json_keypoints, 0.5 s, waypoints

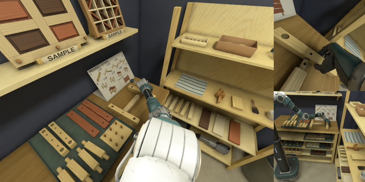R 279 -767 892, 3 -1 -100, -13 -99 1, 31, tips 15 23 124, 20 70 126, 4 70 125, -13 69 121, -28 66 109. Base. Head -68 44. Camera 82 -83 1604, 27 -67 -70, -93 -38 0
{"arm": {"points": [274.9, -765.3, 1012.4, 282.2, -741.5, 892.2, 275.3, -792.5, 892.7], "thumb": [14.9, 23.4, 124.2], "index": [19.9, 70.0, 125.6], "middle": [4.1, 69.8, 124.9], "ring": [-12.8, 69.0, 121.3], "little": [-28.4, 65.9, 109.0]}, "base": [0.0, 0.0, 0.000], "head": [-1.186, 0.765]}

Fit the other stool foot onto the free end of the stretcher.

{"arm": {"points": [278.0, -753.1, 1010.4, 285.0, -736.4, 890.3, 279.9, -773.0, 890.6], "thumb": [13.9, 62.4, 108.1], "index": [19.8, 45.6, 117.3], "middle": [4.1, 59.7, 121.7], "ring": [-12.1, 62.2, 119.3], "little": [-28.4, 64.5, 108.9]}, "base": [0.1, 0.4, 0.000], "head": [-1.181, 0.766]}
